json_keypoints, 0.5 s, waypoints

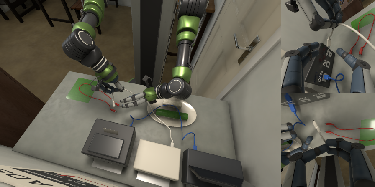R 440 12 148, 0 0 -100, 6 -100 0, 0, tips 0 -6 129, 12 3 131, -12 3 131. L 456 82 132, 58 -80 -16, -60 -29 -74, 43, tips 0 30 145, 12 -30 146, -12 -30 146. Base. Camera 701 259 635, -51 -21 -83, -39 92 0
{"right": {"points": [440.2, 11.2, 267.7, 439.6, 21.5, 147.7, 440.8, 1.6, 147.7], "thumb": [0.0, -5.8, 129.2], "index": [11.5, 2.9, 130.8], "middle": [-11.5, 3.1, 131.1]}, "left": {"points": [386.5, 178.2, 150.4, 437.4, 73.3, 108.1, 475.4, 91.7, 155.1], "thumb": [0.0, 30.3, 145.1], "index": [11.5, -30.0, 146.3], "middle": [-11.5, -30.2, 146.2]}, "base": [0.0, 0.0, 0.000]}

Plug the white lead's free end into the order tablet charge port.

{"right": {"points": [440.0, 11.0, 267.9, 439.4, 21.3, 147.9, 440.7, 1.4, 147.9], "thumb": [0.0, -0.8, 126.1], "index": [11.5, -1.0, 128.0], "middle": [-11.5, -1.4, 128.4]}, "left": {"points": [399.5, 134.2, 148.6, 458.9, 33.6, 111.9, 487.8, 49.3, 148.7], "thumb": [0.0, 23.2, 145.3], "index": [11.5, -24.0, 146.4], "middle": [-11.5, -23.7, 146.3]}}
